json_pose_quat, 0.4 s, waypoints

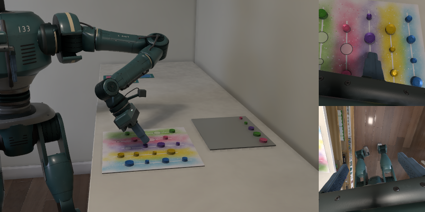R 347 -61 281, 0 0 -100, 0 -100 0, 110. L 374 370 31, 30 49 -82, 85 -52 0, 0. Base. Camera 1334 -53 510, -85 42 -33, 45 90 0
{"right": {"position": [0.347, -0.061, 0.281], "rotation": [0.000, -1.000, 0.000, 0.000], "gripper": 0.110}, "left": {"position": [0.374, 0.370, 0.031], "rotation": [0.147, -0.830, -0.468, -0.265], "gripper": 0.000}, "base": [0.000, 0.000, 0.000]}

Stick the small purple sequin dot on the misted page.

{"left": {"position": [0.374, 0.370, 0.023], "rotation": [0.147, -0.830, -0.467, -0.265]}}
